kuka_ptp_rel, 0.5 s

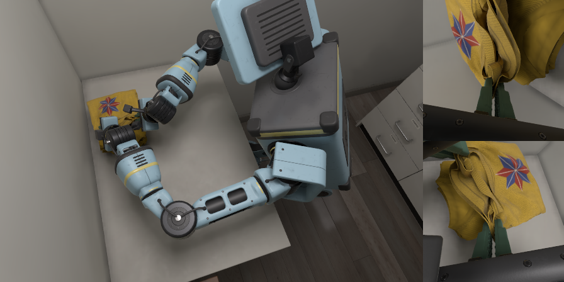R joints 124 -10 -92 68 56 -95 49, 604 88 127, 56 -21 -80, 34 -83 45, 7. L joints 116 40 -84 86 71 -47 -99, 713 168 126, 62 -37 -69, -26 73 -63, 6. Torso joints 337. Base. Camera 297 585 1053, 2 -45 -89, -98 -21 8

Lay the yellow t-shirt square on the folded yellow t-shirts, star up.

R: PTP_REL {A1 -2.44, A2 -2.19, A3 -1.92, A4 -1.48, A5 -2.23, A6 0.83, A7 1.32}
R: GRIP(7.5)
L: PTP_REL {A1 -3.16, A2 2.29, A3 -0.08, A4 1.39, A5 -1.32, A6 3.40, A7 -0.28}
L: GRIP(5.9)
